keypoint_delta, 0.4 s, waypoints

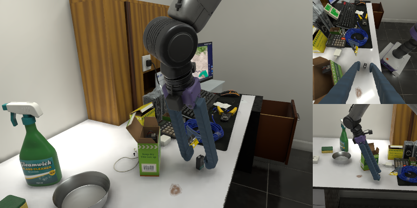R 125 396 574, 24 90 35, 82 0 -58, 52. Camera 449, -1 34 94, 100 3 0

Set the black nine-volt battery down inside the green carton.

R499496515511509484494508464
